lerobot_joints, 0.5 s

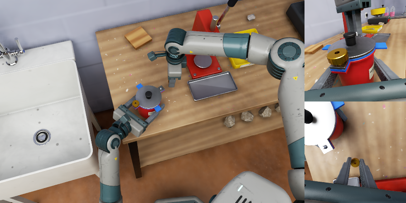R joints 99 8 -108 79 -77 75 -17, 652 27 55, 0 0 -100, 100 -9 0, 25. L joints 3 9 2 129 -127 67 -31, 577 115 43, 69 -67 -26, -70 -72 0, 89. Torso joints 698. Base. Camera 75 168 1055, 44 -5 -90, -9 -100 1
{"right_j1.pos": 99.4, "right_j2.pos": 7.6, "right_j3.pos": -108.2, "right_j4.pos": 78.8, "right_j5.pos": -77.4, "right_j6.pos": 75.3, "right_j7.pos": -16.8, "right_grip.pos": 19, "left_j1.pos": 2.7, "left_j2.pos": 8.7, "left_j3.pos": 2.2, "left_j4.pos": 129.2, "left_j5.pos": -127.2, "left_j6.pos": 67.2, "left_j7.pos": -30.8, "left_grip.pos": 69, "t1.pos": 698.4, "forward.pos": 0.0, "left.pos": 0.0, "turn_left.pos": 0.0}

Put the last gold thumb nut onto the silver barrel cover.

{"right_j1.pos": 101.3, "right_j2.pos": 8.4, "right_j3.pos": -101.2, "right_j4.pos": 80.2, "right_j5.pos": -77.4, "right_j6.pos": 82.5, "right_j7.pos": -75.1, "right_grip.pos": 0, "left_j1.pos": 2.7, "left_j2.pos": 8.7, "left_j3.pos": 2.2, "left_j4.pos": 129.2, "left_j5.pos": -127.1, "left_j6.pos": 67.1, "left_j7.pos": -30.8, "left_grip.pos": 62, "t1.pos": 698.2, "forward.pos": 0.0, "left.pos": 0.1, "turn_left.pos": 0.0}
